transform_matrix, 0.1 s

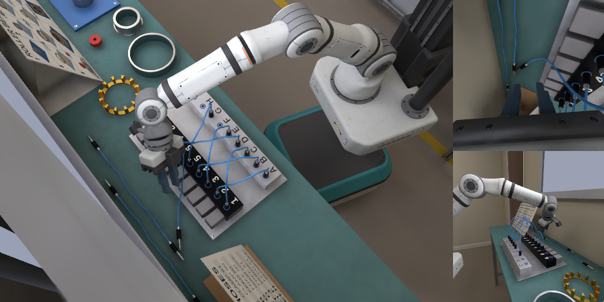R 741 175 129, 7 58 -81, -80 -45 -39, 25. Base. Camera 760 547 1195, -16 -35 -92, -93 37 2
matrix: 0.595 -0.801 0.068 0.741 -0.674 -0.452 0.584 0.175 -0.437 -0.393 -0.809 0.129; gripper: 0.025
base: 0.000 0.000 0.000

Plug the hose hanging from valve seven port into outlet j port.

matrix: 0.239 -0.963 0.121 0.744 -0.796 -0.123 0.592 0.200 -0.555 -0.238 -0.797 0.108
